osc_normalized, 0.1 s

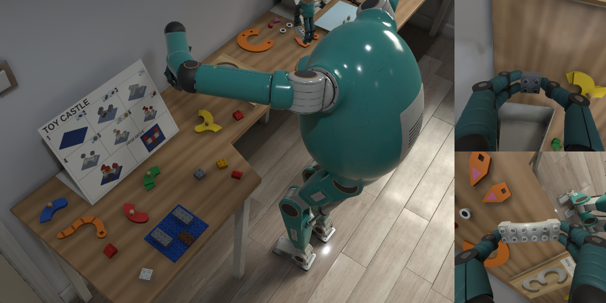R 364 -349 128, -1 0 -100, -83 55 1, 90, tips 0 -55 146, 12 52 147, -12 52 147. L 598 166 84, 1 0 -100, -100 -8 -1, 26, tips 0 23 145, 12 -20 147, -12 -21 146. Base. Camera -289 1073 1195, 38 -52 -77, -80 -59 1

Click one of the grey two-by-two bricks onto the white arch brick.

[-0.003, 0.129, 0.004, -0.002, 0.000, -0.108, -0.20, 0.000, 0.000, 0.000, 0.000, 0.000, 0.000, 0.000, 0.000, 0.000, -0.093, 0.040, 0.057, -0.009, 0.009, 0.170, 0.82, 0.000, 0.000, 0.000, 0.000, 0.000, 0.000, 0.000, 0.000, 0.000, 0.000, 0.000, 0.000]
